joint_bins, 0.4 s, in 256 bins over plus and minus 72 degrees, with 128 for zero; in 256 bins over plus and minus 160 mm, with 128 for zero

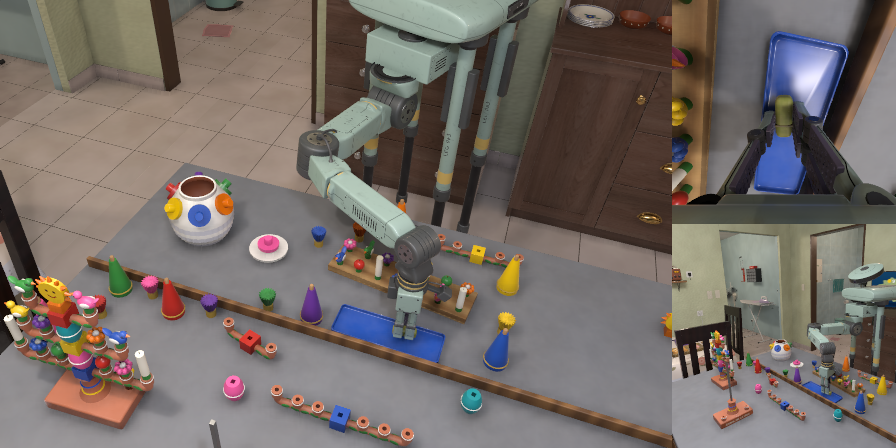R joints 0 96 -92 79 -84 89 -39, 689 383 32, 0 0 -100, 88 47 0, 21. Torso joints 609. Base. Camera 1468 773 1085, -60 -45 -66, -63 78 3

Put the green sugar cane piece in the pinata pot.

131 133 133 129 133 133 128 40 128 128 128 128
